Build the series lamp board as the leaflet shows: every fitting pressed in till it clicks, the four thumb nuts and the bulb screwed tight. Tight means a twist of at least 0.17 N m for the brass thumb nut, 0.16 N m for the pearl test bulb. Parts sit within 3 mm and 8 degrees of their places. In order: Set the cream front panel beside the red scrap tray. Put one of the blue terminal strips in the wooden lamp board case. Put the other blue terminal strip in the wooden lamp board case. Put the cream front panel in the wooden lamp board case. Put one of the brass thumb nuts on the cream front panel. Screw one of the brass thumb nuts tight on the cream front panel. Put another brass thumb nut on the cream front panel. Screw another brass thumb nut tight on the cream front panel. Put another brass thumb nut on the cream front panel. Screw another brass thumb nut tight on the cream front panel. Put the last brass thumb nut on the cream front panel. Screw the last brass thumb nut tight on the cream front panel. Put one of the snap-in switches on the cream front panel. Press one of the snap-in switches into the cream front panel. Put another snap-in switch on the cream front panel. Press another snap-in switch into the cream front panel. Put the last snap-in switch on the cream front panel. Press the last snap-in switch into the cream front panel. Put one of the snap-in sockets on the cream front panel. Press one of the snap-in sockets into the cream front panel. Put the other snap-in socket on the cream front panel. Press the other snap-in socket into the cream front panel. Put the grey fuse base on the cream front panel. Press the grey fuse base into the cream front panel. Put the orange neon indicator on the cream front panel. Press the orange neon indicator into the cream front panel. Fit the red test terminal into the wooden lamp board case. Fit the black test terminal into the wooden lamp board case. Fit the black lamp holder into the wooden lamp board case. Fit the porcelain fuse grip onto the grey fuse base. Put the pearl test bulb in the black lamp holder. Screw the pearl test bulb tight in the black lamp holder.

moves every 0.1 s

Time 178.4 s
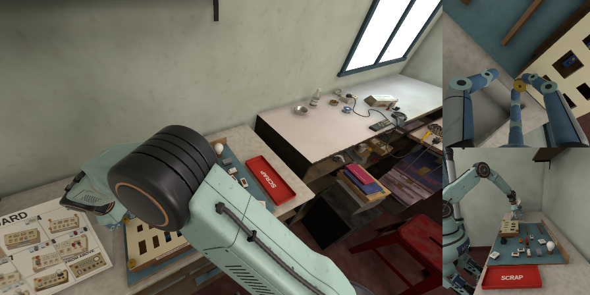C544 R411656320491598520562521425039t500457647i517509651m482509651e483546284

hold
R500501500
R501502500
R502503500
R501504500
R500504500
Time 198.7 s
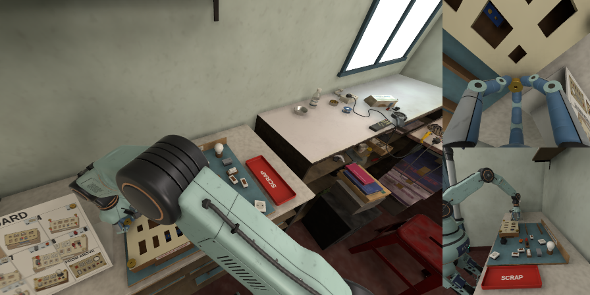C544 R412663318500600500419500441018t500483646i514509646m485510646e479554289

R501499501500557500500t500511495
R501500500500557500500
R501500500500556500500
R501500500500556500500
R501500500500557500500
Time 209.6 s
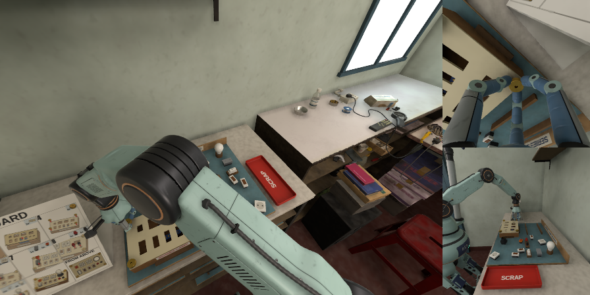C544 R412663318500600500445500584019t500483646i514509646m486511646e479554289

R501499500500538500500
R501500500500523500500
hold
R501499500
hold
Rt500508496i489494494m510493494
Rt500503498i496498498m504497498
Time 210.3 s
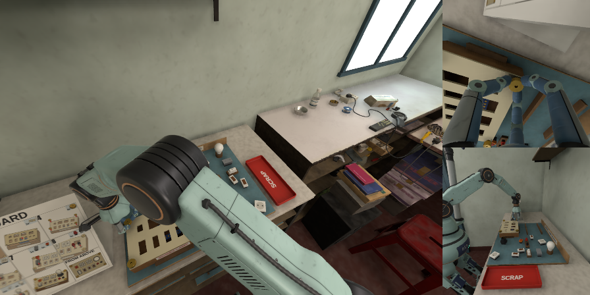C544 R412663318500600500471500596019t500482646i515509646m486511646e479554289

R501499500500498500500t500499500i501500500m499500500
R501500500500497500500t500497500i502501500m497501500
R500500500500494500500t500497500i502501500m497502500
R500500500500482500500
R500500499500468500500m499501500
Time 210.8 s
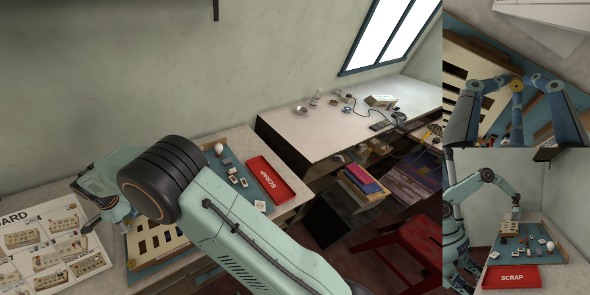C544 R412663318500600500452500588026t500479646i518510646m483513646e479554289

R500500500500456500500
R500500500500448500500
R500500500500445500500
R500500500500443500500t500499500i501501500m499500500
R500500500500443500500i502501500m498499500
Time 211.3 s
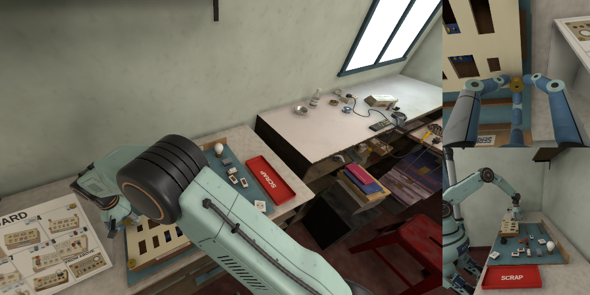C544 R412663318500600500400500506027t500478646i518511646m482513646e479554289

R500500500500444500500
R500500500500444500500t500499501m498499501
R500500500500444500500
R500500499500444500500
R500500499500443500500
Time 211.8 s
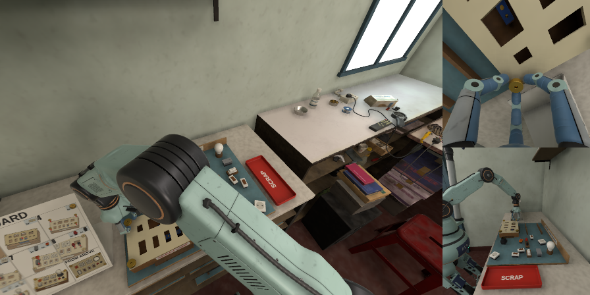C544 R412663318500600500447500415030t500477647i520512646m480512647e479554289

R500500500500443500500
R500500500500444500500
R500500500500444500500
R500500500500445500500
R500500500500450500500
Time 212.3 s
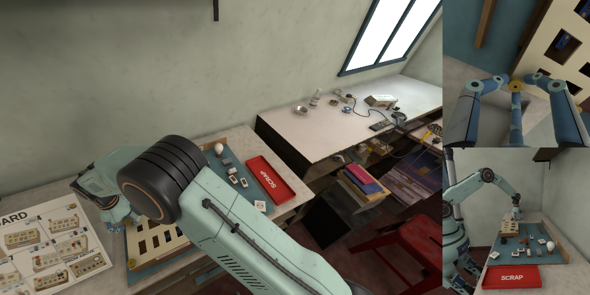C544 R412663318501600500547499412030t500477647i520512646m480512647e479554290

R500500500500457500500
R500500500500475500500
R500500500500491500500
hold
hold
Rt500506500i497498501m505497500
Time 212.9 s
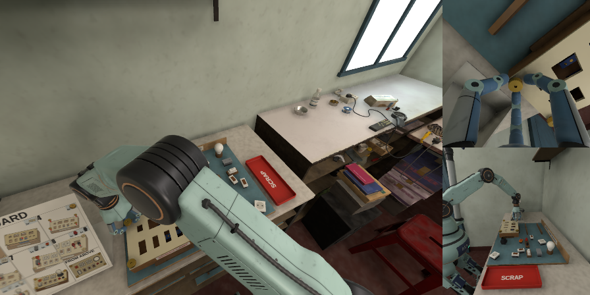C544 R412663318501600500572499431030t500477647i520512646m480512647e479554289

R500500500500501500500
R500500500500503500500t500506500i496498500m505497500
R500500500500505500500t500500499i495497499m504498499
R500500499500515500500t500506497i495497497m505497497
R500500500501527500500t500512494i487493493m513492492
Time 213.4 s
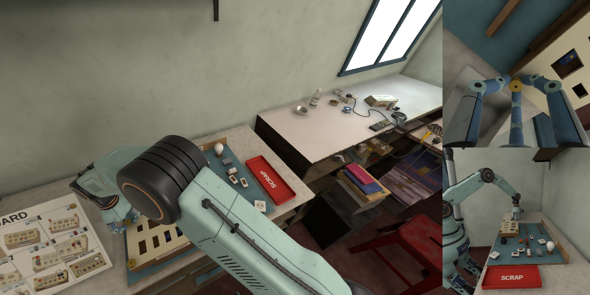C544 R412663318501600500564499423021t500481647i516509647m485509647e479554289

R500500500501537500500t500519491i480490488m519488488
R500499500500544501500i479489488m520487487
R500499500500547501500i480490488m519487488
R500499500500548500500
R500499500500548500500m519486487
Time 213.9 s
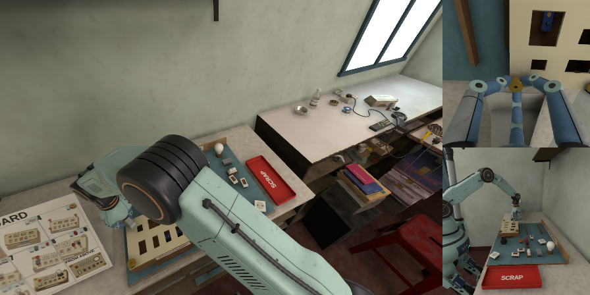C544 R412663318500600500487500401018t500483646i515508646m486509646e479554289

R500499500500548500500
R500499500500548500500
R500499500500547500500
R501499500500543500500m518485487
R501499500500538500500
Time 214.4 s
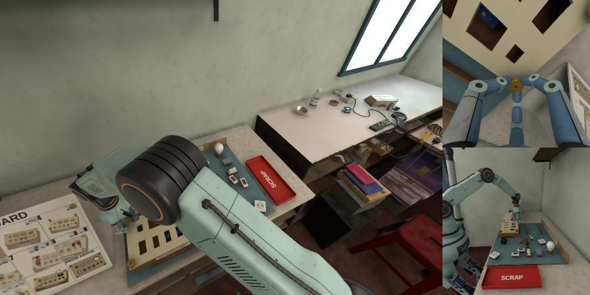C544 R412663318500600501416501446018t500483646i515508646m487510646e479554289

R501499500500534501500
R501499500500531501500m517483487
R501499500499530500500
R501499500499530500500i478493488m515480488
R501499500500530500500
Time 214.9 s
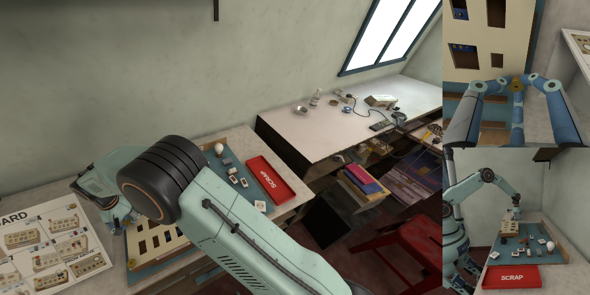C544 R412663318500600500400500503018t500483646i516506646m489512645e479554289

R501499499500530500500i477494488m513479488
R501499499500530500500
R501499499500528500500i477495488m512476487
R500499499500517500500
R500499499500506500500
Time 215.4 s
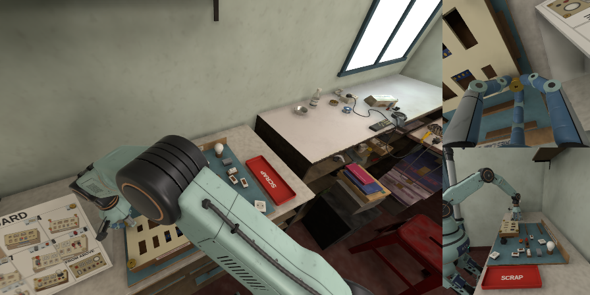C544 R412663318500600501413500549018t500483646i516506646m489513646e479554289

Ri477497488m511474487
hold
Rt500513494i484495492m511481490
Rt500505498i494498498m504494498
Rt500499500i501500500m499501500
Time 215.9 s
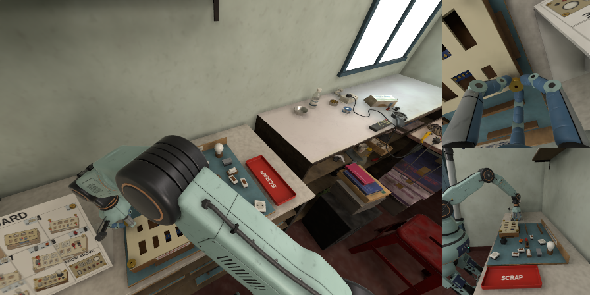C544 R412663318500600501413500549018t500482647i516507646m489513646e479554289

Rt500497500i503501500m497501500
Rt500496500i504502500m496501500
hold
Ri502501500m498500500
hold
Rm498500500
Rt500499500i500502500m496498500
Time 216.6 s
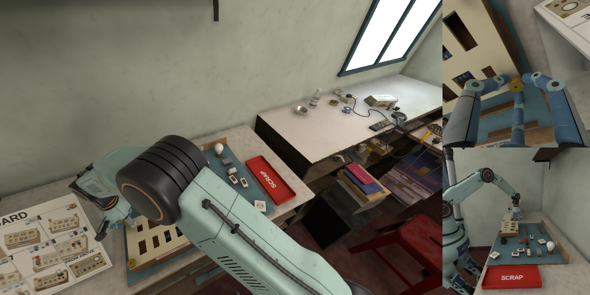C544 R412663318500600501413500550028t500478647i520509646m485515646e479554289

hold
Rm497498501
R500499500i500501501
R500497500
R500494500i500501500m499499500
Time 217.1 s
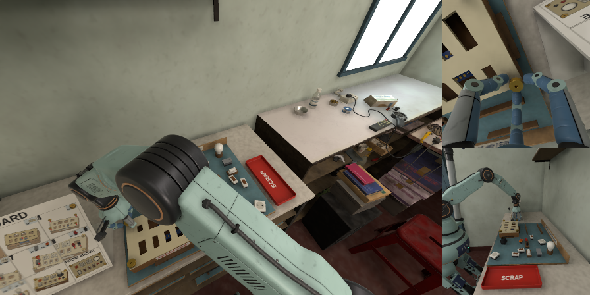C544 R412663318500600501413500550030t500477647i520511647m480513647e479554289

R500491500
R501489500
R501492500
hold
hold
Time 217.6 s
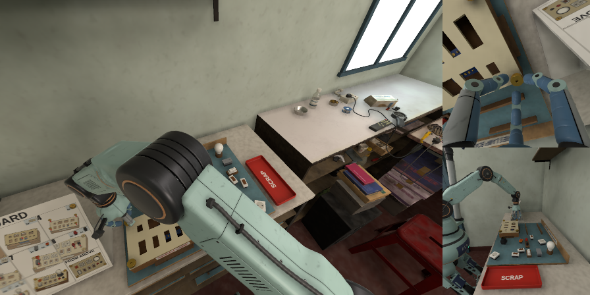C544 R412659318500600501413500550030t500477647i520512646m480512647e480552289

hold
R509497511500512500500t500497500i503502500m497501500
R520494523500525500500
R532495535500537501500m498501500
R539498543500545500500
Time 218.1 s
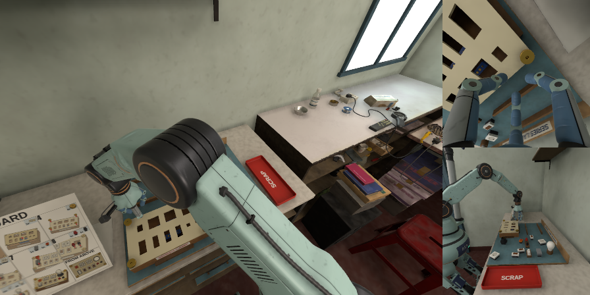C544 R423657330500600501442499582036t500474647i523513646m477513647e485549293

R543500547499550500500
R542501546500550500500
R543503547500550500500
R542504547500550499500
R542505547500550499500
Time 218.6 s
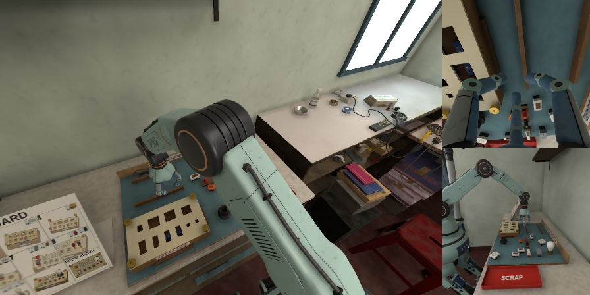C544 R446658355500600499533501594037t500474647i523513646m477513647e497548305

R542507546500550499500
R540509543501546500500
R536510539501542500500
R527511529500532499500
R516511518500520499500
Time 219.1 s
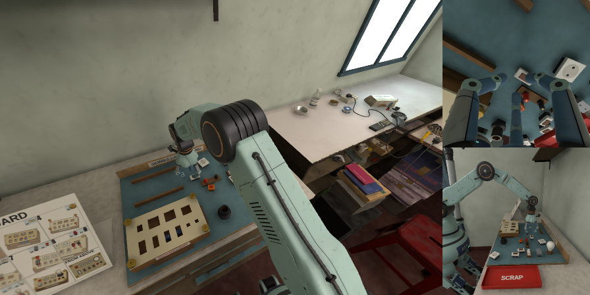C544 R464663375500600499589500546037t500474647i523513646m477513647e505553316

R507507509501509500500
R502503502501502500500
hold
hold
R499505500
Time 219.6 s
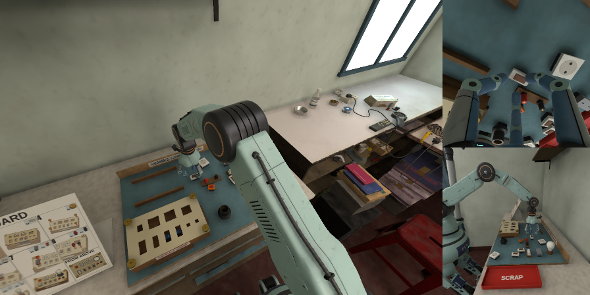C544 R466665376500600500591500542037t500474647i523513646m477513647e506555317

R499511501
R499515501
R500515500
R500511500501500500500
R500507500
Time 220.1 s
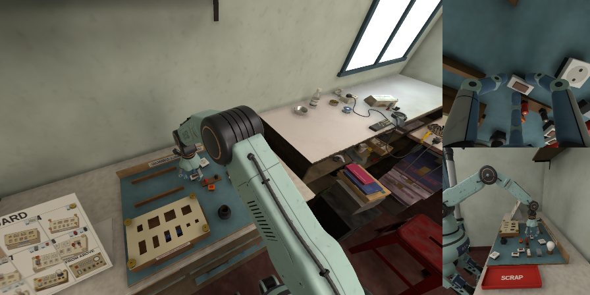C544 R465672377500600500591500542037t500474647i523513646m477513647e505558319

hold
R500501500
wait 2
Rt500512500i490494500m511494500
hold
Rt500506499i491495500m506497499
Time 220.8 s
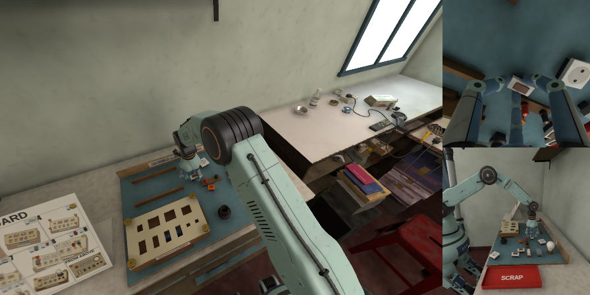C544 R465672377500600500591499542025t500481648i518511647m482510648e504559319

Rt500503498i496498498m506497497
Rt500509495i490494493m513493492
Rt500514493i484491490m518490489
R500498500t500511495i487493493m514492492
R500494500t500510496
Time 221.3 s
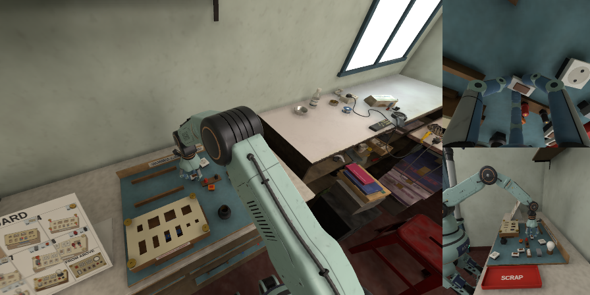C544 R465672376500600500591499542022t500482646i518509646m483509646e504559319

R498486494500497500500i486494494
R495475482500490500500i486494493m514492493
R491470468500481500500t500511495i485494493
R486474453499472500500i485493492m516492492
R483481444499467499500t500512494i484492491m517491491
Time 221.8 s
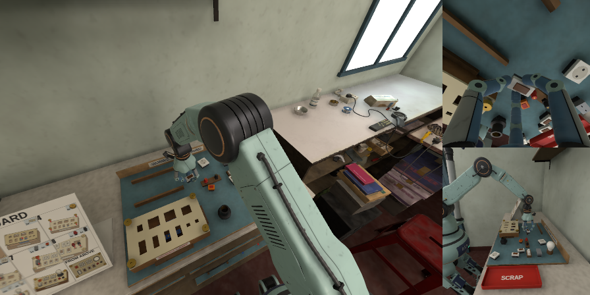C544 R461660363500600501576500565022t500482646i518510646m483509647e505546310

R483486441499465499500t500513494i482491491m519490490
R483489440499465500500i482491491
R483492440499465500500
R482495439499464500500
R482497440499464500500
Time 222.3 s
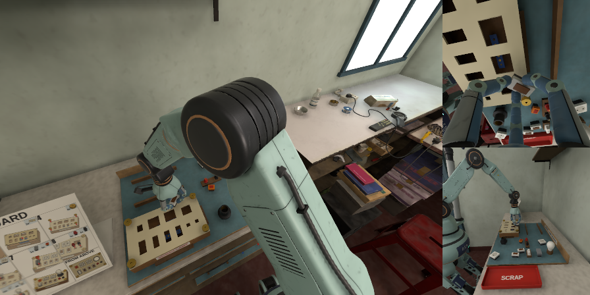C544 R452655331500600501519499598022t500482646i517510646m483509647e503534293

R483498441499465500500
R483500442499465500500
R485503449499470500500
R488506461499477500500
R493508477499486500500
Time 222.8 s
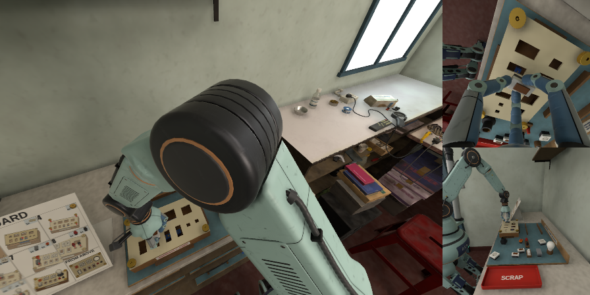C544 R444656303500600501462499592022t500482646i517510646m483509647e499530282

R498509490499494500500
R500507498
hold
hold
hold
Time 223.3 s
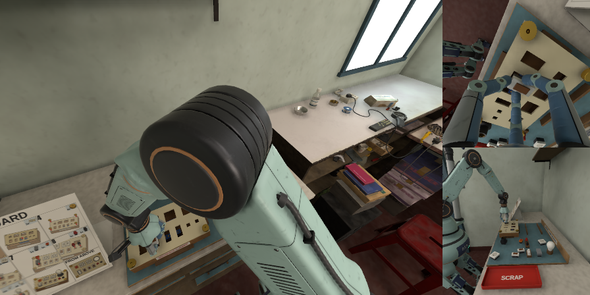C544 R443659300500600500457500590022t500482646i517510646m483509647e497531282

R500502500501500500500
R500504499
R500505499501500501500
R500505500i482492491m520491490
R500505500
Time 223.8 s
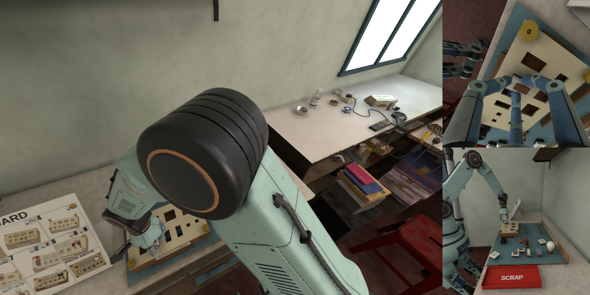C544 R443661300499600501457498590022t500483646i517510646m483510647e496532282

R500506500
R500507500
R500507501
R500505501
R500503500
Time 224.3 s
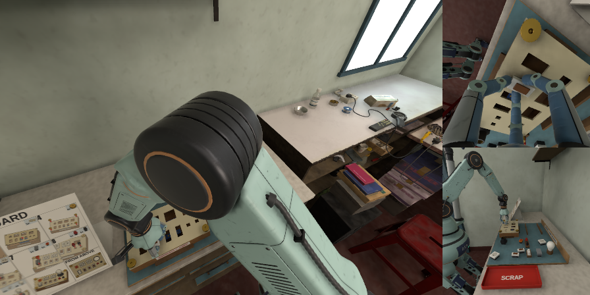C544 R443663300499600502457498590022t500483646i517510646m483509647e495533282

hold
hold
R500502500500500499500t500507497i490496496m510495495
Rt500501500i499500500m501500500
Rt500498500i502501500m498501500
Rt500496500i503502500m497502500
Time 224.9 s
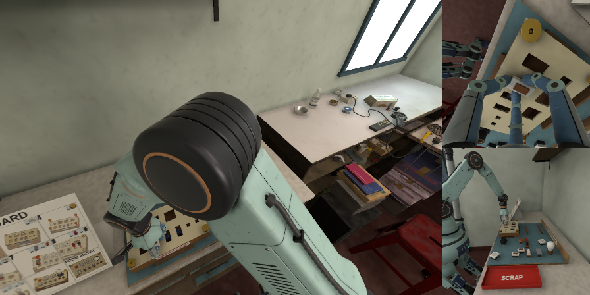C544 R443663300500600502456498590025t500481647i519511646m482510647e495533282

hold
Ri502501500
R500500500i499500500m499501500
hold
Rt500499500
hold
R500497500
R500494500
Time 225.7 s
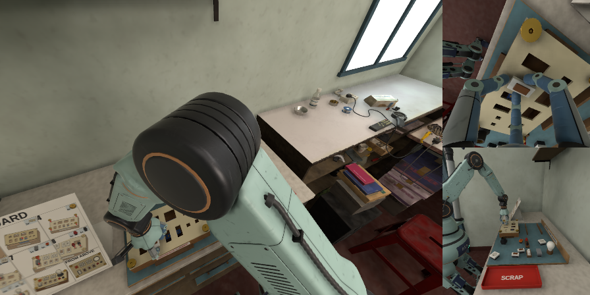C544 R443663300500600502457499590030t500478646i520512646m479512647e495533282

R500490500
R500486500
R500487500t500499500m499500500
Ri501500500
Rt500499500
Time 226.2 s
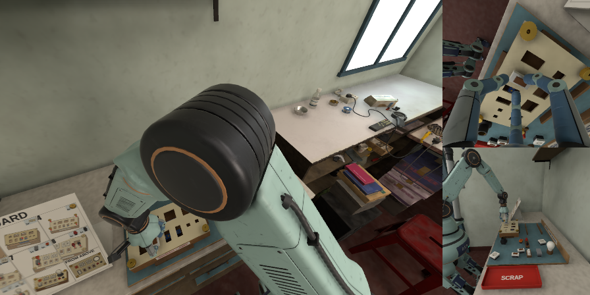C544 R443658300500600502457498590031t500477646i520512646m479512647e498530281

hold
Rt500499500
R499499501t500504500i496498500m505498499
R499500502m505498499
R499501503t500504500m505498500
R498501503499500500500t500504500i496498500m504498500
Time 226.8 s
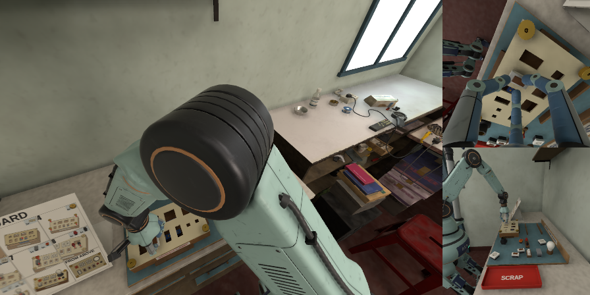C544 R443658301500600501457499590023t500481646i517510646m483510646e497531281

R498500502t500504500i496498500m503498500
R499500502t500504500i496498500m504497500
R500501502t500504500i496498500m504498500
R499501502t500504500i496498500m504498500
Rt500504500i496498500m504498500
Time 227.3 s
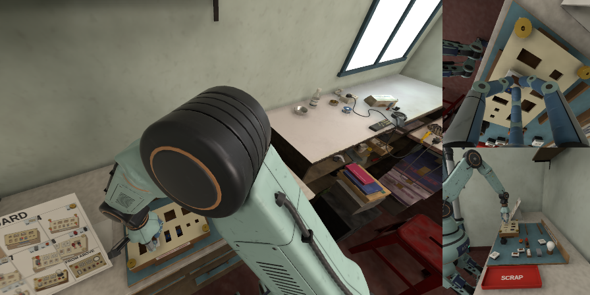C544 R442658302500600501457499590010t500487646i511507647m489507647e497532282

R499500501499500500500t500504500i496497500m504497500
Rt500504500i496497500m504497500
R500500501t500504500i496497500m504497500
R500502501t500504500i495498500m505498500
R499505501t500505500i496498500m504498500
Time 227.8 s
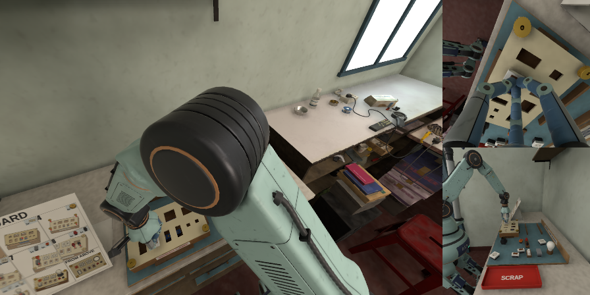C544 R442659302500600500457500590000t500492647i507504648m493504648e497532282

R499507500t500504498i495497497m505497497
R500510500t500505497i493496496m507496496
R500513499t500510495i487493492m513493492
R500514499t500515492i482489488m519490488
R501512499t500516492i481489487m520489487
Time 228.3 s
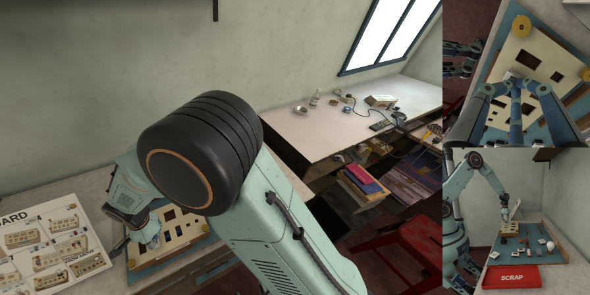C544 R441661302500600500457500590000t500493646i506503647m494503646e495533283

hold
Rt500515492
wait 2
R500502500t500512493i484490489m516491489
R502494502t500499497i497498495m503498495
R510490509t500485500i512506500m488507500
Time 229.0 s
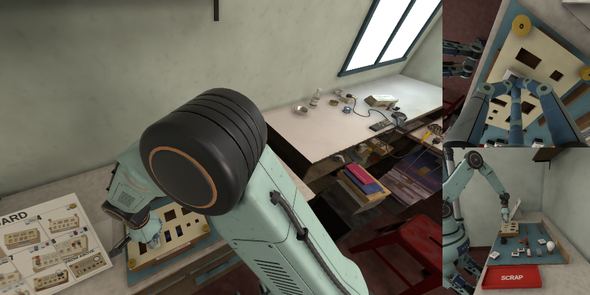C544 R443659303500600500457500590000t500492646i506503645m493503645e497533283

R521490518500499500500t500481500i517510500m483510500
R532494529500498500500m485509502
R539497537
R543499541500498499500
R543500541
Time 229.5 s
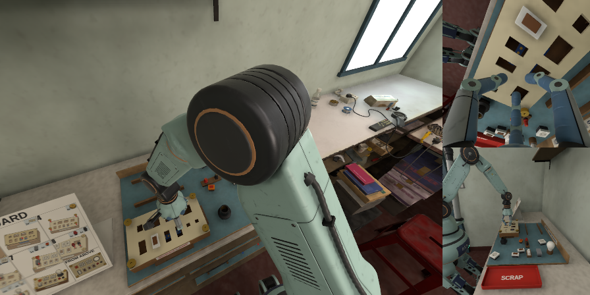C544 R462657321500600499454501589036t500474646i522513646m478513647e507529289

R544501541500498500500
R544502541501498500500
R544502541501498499500
R544503541
R543504541500498499500
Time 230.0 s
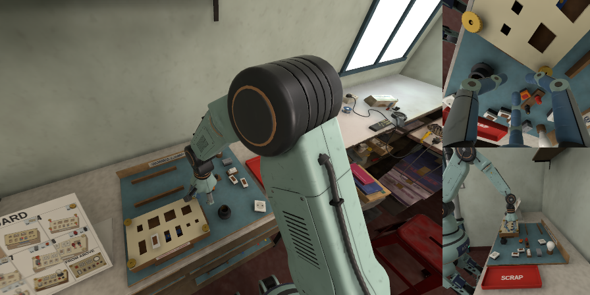C544 R486658343500600499451501587036t500474646i523513646m478513647e518529298

R544505541
R544506540501498499500
R543506541501498500500
R540508538
R536509533501499499500
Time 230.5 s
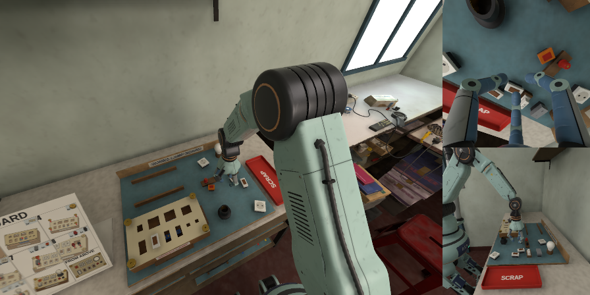C544 R509662365499600499448501585036t500474646i523513646m478513647e527534309

R526510525
R516510516501499499500
R508507508
hold
hold
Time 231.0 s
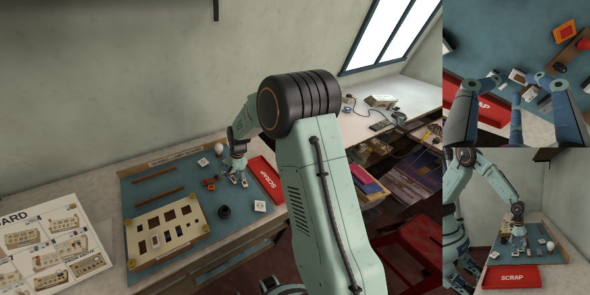C544 R516665371500600500447501585036t500474646i523513646m478513647e530539315

R500499499500500500500
R500500500
hold
hold
hold
R499506500
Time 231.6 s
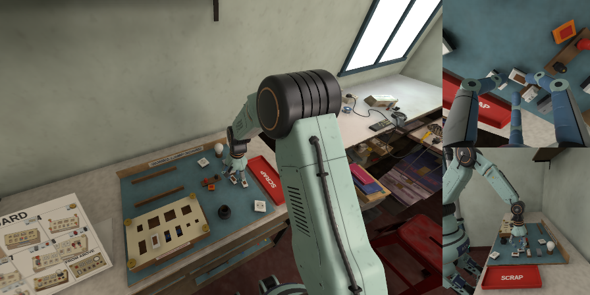C544 R516665371500600500447500585036t500474646i523513646m478513647e530539315

R499512500
R499515500
R500515500
R500512500
R500507500
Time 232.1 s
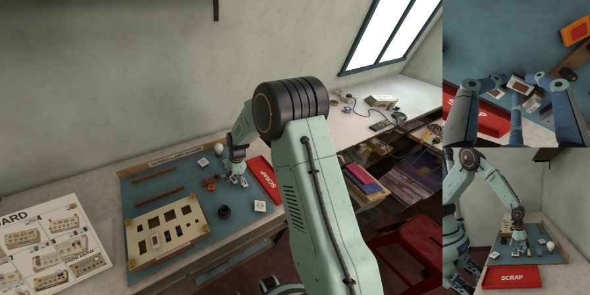C544 R515672371500600499447501585036t500474646i523513646m478513647e529543318

R500503500
hold
hold
hold
Rt500511500i490494500m510494500
hold
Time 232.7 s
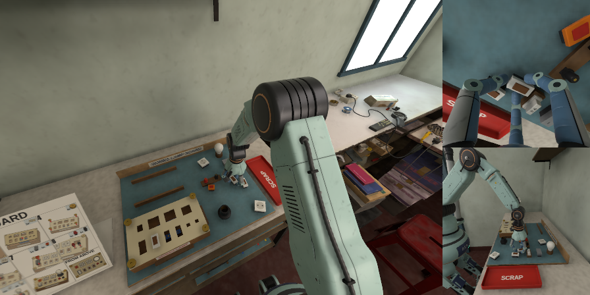C544 R515673371500600500447501585027t500479647i519511647m481511647e529543318

Rt500506500i495497500m505498499
Rt500502498i495498497m506497496
Rt500507495i489494493m513493492
Rt500512493i483490489m518490489
R500498500
